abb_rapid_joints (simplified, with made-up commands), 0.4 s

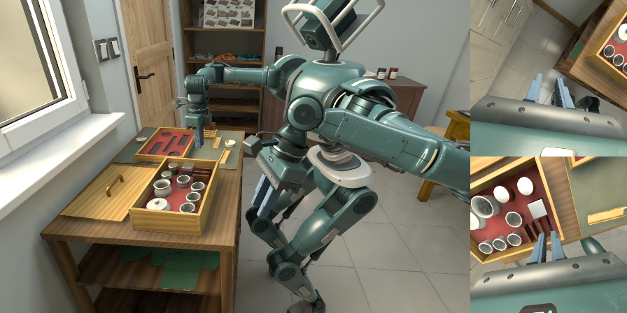R joints 90 27 -85 98 -89 95 100, 451 -73 167, 0 0 -100, -48 -88 0, 11. L joints 112 89 -95 125 -92 88 -144, 387 378 231, 34 0 -94, -1 -100 -1, 26. Torso joints 330. Base. Camera 552 765 578, -24 -84 -49, -96 26 1
T_ROB_R: MoveAbsJ [90.5,26.6,-85.3,98.1,-89.1,94.9,100.3], v10, fine, tool0;
T_ROB_R: g_MoveTo 10.7;
T_ROB_L: MoveAbsJ [111.8,89.1,-94.8,125.5,-91.8,87.7,-144.1], v10, fine, tool0;
T_ROB_L: g_MoveTo 26.4;
Set_torso [330.4];
Set_base [0.0,0.0,0.0];

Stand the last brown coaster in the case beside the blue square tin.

T_ROB_R: MoveAbsJ [90.5,26.6,-85.3,98.1,-89.1,94.9,100.4], v300, fine, tool0;
T_ROB_L: MoveAbsJ [111.8,89.3,-94.8,125.5,-91.8,87.7,-144.2], v300, fine, tool0;
Set_base [1.8,-1.6,-11.1];
